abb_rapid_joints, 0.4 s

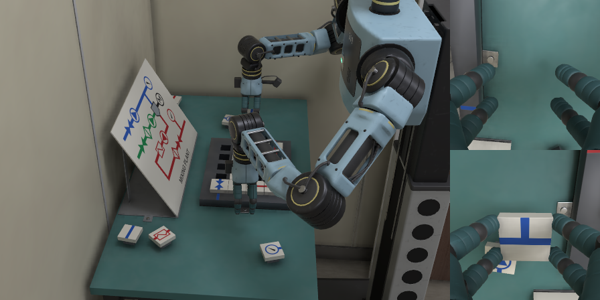R joints -12 49 -5 122 -135 98 122, 339 -330 863, -1 -3 -100, 8 100 -3, 43, tips 18 -29 130, 19 30 131, -19 30 131, -19 -29 131. L joints 39 37 -69 114 -131 93 161, 365 105 857, 1 0 -100, -5 100 0, 54, tips 19 35 130, 19 -35 131, -19 -35 131, -19 34 130. Torso joints 766. Base. Camera 384 1282 1808, 2 -83 -56, -100 -2 -1
T_ROB_R: MoveAbsJ [-12.3,49.3,-4.9,122.3,-135.0,97.5,121.7], vmax, fine, tool0;
T_ROB_R: g_MoveTo 42.7;
T_ROB_R: Set_thumb [18.2,-29.3,130.2];
T_ROB_R: Set_index [18.6,29.7,130.8];
T_ROB_R: Set_middle [-18.6,29.5,130.8];
T_ROB_R: Set_ring [-18.6,-29.4,130.9];
T_ROB_L: MoveAbsJ [39.2,37.2,-69.0,113.8,-131.2,92.8,160.7], vmax, fine, tool0;
T_ROB_L: g_MoveTo 53.8;
T_ROB_L: Set_thumb [18.6,35.1,130.5];
T_ROB_L: Set_index [18.6,-34.9,130.9];
T_ROB_L: Set_middle [-18.6,-35.3,131.0];
T_ROB_L: Set_ring [-18.6,34.3,130.5];
Set_torso [765.7];
Set_base [0.0,0.0,0.0];

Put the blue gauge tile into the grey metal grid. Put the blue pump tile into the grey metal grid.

T_ROB_R: MoveAbsJ [18.0,38.0,-35.5,111.6,-138.3,101.7,135.9], vmax, fine, tool0;
T_ROB_R: g_MoveTo 27.8;
T_ROB_R: Set_thumb [18.2,-14.1,126.5];
T_ROB_R: Set_index [18.6,4.9,123.3];
T_ROB_R: Set_middle [-18.6,4.7,123.2];
T_ROB_R: Set_ring [-18.6,-4.2,123.2];
T_ROB_L: MoveAbsJ [29.9,60.6,-65.0,129.2,-129.5,84.4,165.1], vmax, fine, tool0;
T_ROB_L: g_MoveTo 53.5;
T_ROB_L: Set_thumb [18.6,35.4,130.5];
T_ROB_L: Set_index [18.6,-34.4,130.9];
T_ROB_L: Set_middle [-18.6,-35.7,131.0];
T_ROB_L: Set_ring [-18.6,34.7,130.5];
Set_base [-0.1,-0.1,0.0];
